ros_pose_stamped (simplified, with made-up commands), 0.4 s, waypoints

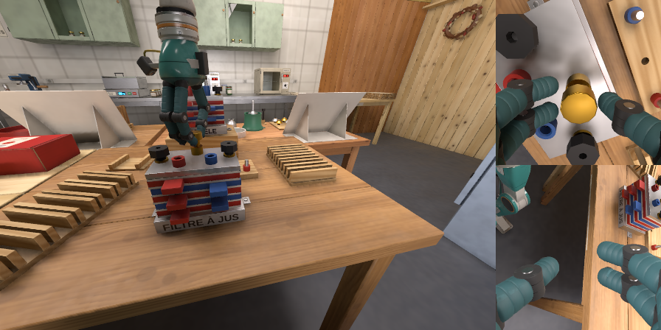R 296 -223 281, -10 73 -68, 55 61 57, 30, tips 0 -24 145, 12 23 147, -12 23 146. L 422 285 165, 0 0 -100, 98 21 0, 31, tips 0 24 145, 12 -23 147, -12 -23 147. Base. Head 28 27. Camera 189 43 256, 79 42 -45, 47 -88 0
right_pose: {position: {x: 0.2960, y: -0.2234, z: 0.2807}, orientation: {x: -0.245, y: -0.883, z: -0.367, w: 0.160}}
right_gripper: {position: 0.0298}
right_thumb: {thumb_x: 0.0000, thumb_y: -0.0242, thumb_z: 0.1453}
right_index: {index_x: 0.0115, index_y: 0.0226, index_z: 0.1467}
right_middle: {middle_x: -0.0115, middle_y: 0.0229, middle_z: 0.1464}
left_pose: {position: {x: 0.4215, y: 0.2848, z: 0.1649}, orientation: {x: 0.627, y: 0.779, z: 0.000, w: 0.002}}
left_gripper: {position: 0.0307}
left_thumb: {thumb_x: 0.0000, thumb_y: 0.0243, thumb_z: 0.1453}
left_index: {index_x: 0.0115, index_y: -0.0235, index_z: 0.1466}
left_middle: {middle_x: -0.0115, middle_y: -0.0234, middle_z: 0.1466}
base: {forward: 0.0000, left: 0.0000, turn_left: 0.000}
head: {pan: 0.485, tilt: 0.465}

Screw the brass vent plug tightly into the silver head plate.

right_pose: {position: {x: 0.2962, y: -0.2233, z: 0.2808}, orientation: {x: -0.245, y: -0.883, z: -0.367, w: 0.160}}
right_gripper: {position: 0.0300}
right_thumb: {thumb_x: 0.0000, thumb_y: -0.0237, thumb_z: 0.1453}
right_index: {index_x: 0.0115, index_y: 0.0227, index_z: 0.1467}
right_middle: {middle_x: -0.0115, middle_y: 0.0229, middle_z: 0.1463}
left_pose: {position: {x: 0.4211, y: 0.2860, z: 0.1649}, orientation: {x: 0.243, y: 0.970, z: -0.002, w: -0.001}}
left_gripper: {position: 0.0231}
left_thumb: {thumb_x: 0.0000, thumb_y: 0.0203, thumb_z: 0.1453}
left_index: {index_x: 0.0115, index_y: -0.0190, index_z: 0.1466}
left_middle: {middle_x: -0.0115, middle_y: -0.0189, middle_z: 0.1466}
head: {pan: 0.483, tilt: 0.463}
